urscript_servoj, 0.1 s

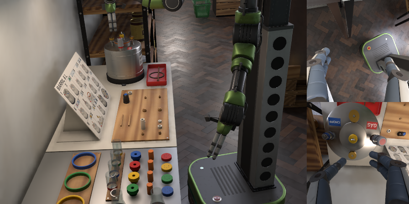R joints 23 23 85 -33 -92 -117, 562 -479 308, 1 7 -100, 3 100 7, 55, tips 0 -37 145, 12 35 147, -12 35 146. L joints 58 -5 64 15 -107 -8, 240 339 12, 21 -27 -94, -52 -84 12, 126, tips 0 75 145, 12 -74 147, -12 -74 147. Torso joints 817. Base. Camera 670 1498 868, -14 -87 -47, -98 19 -6
servoj([0.3977, 0.4054, 1.4752, -0.5802, -1.6070, -2.0406]) # right
rq_move(144) # right
set_thumb([0.000, -0.037, 0.145]) # right
set_index([0.012, 0.035, 0.147]) # right
set_middle([-0.012, 0.035, 0.146]) # right
servoj([1.0144, -0.0830, 1.1125, 0.2609, -1.8667, -0.1390]) # left
rq_move(0) # left
set_thumb([0.000, 0.075, 0.145]) # left
set_index([0.012, -0.074, 0.147]) # left
set_middle([-0.012, -0.074, 0.147]) # left
set_torso([0.817])
set_base([0.000, 0.000, 0.0000])

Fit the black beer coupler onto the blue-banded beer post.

servoj([0.3257, 0.2666, 1.7213, -0.5803, -1.6897, -2.1130]) # right
rq_move(143) # right
set_middle([-0.012, 0.036, 0.146]) # right
set_base([0.000, 0.000, -0.0004])
